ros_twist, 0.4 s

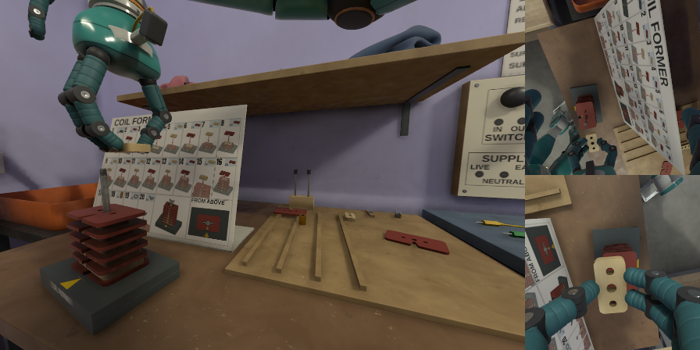R 430 160 204, -3 1 -100, -86 50 3, 22, tips 0 -21 145, 12 18 146, -12 19 146. L 563 292 400, 14 -5 -99, 75 -64 14, 126, tips 0 75 145, 12 -74 147, -12 -74 147. Base. Head -3 6. Camera 183 -5 181, 99 -6 -10, -6 -100 0

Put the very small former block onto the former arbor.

right_twist: {linear: {x: 0.010, y: 0.089, z: -0.008}, angular: {x: 0.01, y: 0.01, z: 0.00}}
right_gripper: {position: 0.007}
right_thumb: {thumb_x: 0.000, thumb_y: 0.000, thumb_z: 0.000}
right_index: {index_x: 0.000, index_y: 0.000, index_z: 0.000}
right_middle: {middle_x: 0.000, middle_y: 0.000, middle_z: 0.000}
left_twist: {linear: {x: 0.000, y: 0.000, z: 0.000}, angular: {x: 0.00, y: 0.00, z: 0.00}}
left_gripper: {position: 0.126}
left_thumb: {thumb_x: 0.000, thumb_y: 0.000, thumb_z: 0.000}
left_index: {index_x: 0.000, index_y: 0.000, index_z: 0.000}
left_middle: {middle_x: 0.000, middle_y: 0.000, middle_z: 0.000}
cmd_vel: {linear: {x: 0.000, y: 0.000}, angular: {z: 0.000}}
head: {pan: 0.00, tilt: 0.00}
